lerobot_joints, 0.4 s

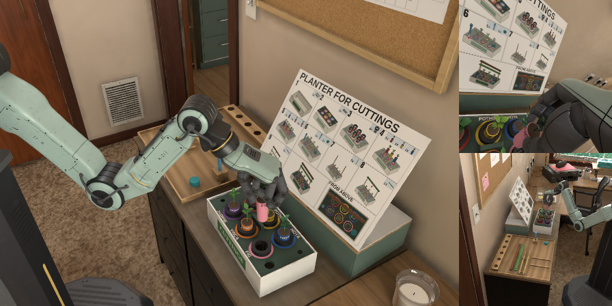R joints 96 34 106 0 -100 -1, 25 -642 963, -3 -6 -100, -10 -99 6, 22, tips 20 35 149, 31 76 150, 8 76 150, -13 52 67. Torso joints 546. Base. Camera -651 -656 1604, 79 10 -60, 11 -99 -2
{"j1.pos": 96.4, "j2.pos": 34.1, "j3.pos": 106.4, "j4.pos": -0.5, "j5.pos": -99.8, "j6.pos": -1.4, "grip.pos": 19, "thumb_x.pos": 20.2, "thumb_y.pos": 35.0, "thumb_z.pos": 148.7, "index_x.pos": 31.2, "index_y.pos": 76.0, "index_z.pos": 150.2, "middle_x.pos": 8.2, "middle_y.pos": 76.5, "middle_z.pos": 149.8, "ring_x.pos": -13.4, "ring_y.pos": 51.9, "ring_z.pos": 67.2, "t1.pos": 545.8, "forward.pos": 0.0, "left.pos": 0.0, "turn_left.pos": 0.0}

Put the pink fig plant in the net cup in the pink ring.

{"j1.pos": 100.9, "j2.pos": 32.2, "j3.pos": 102.7, "j4.pos": 2.4, "j5.pos": -95.1, "j6.pos": -3.7, "grip.pos": 6, "thumb_x.pos": 20.9, "thumb_y.pos": 45.7, "thumb_z.pos": 146.2, "index_x.pos": 29.7, "index_y.pos": 71.2, "index_z.pos": 148.8, "middle_x.pos": 8.0, "middle_y.pos": 71.0, "middle_z.pos": 147.9, "ring_x.pos": -13.4, "ring_y.pos": 52.0, "ring_z.pos": 67.2, "t1.pos": 545.9, "forward.pos": 0.0, "left.pos": 0.1, "turn_left.pos": 0.0}
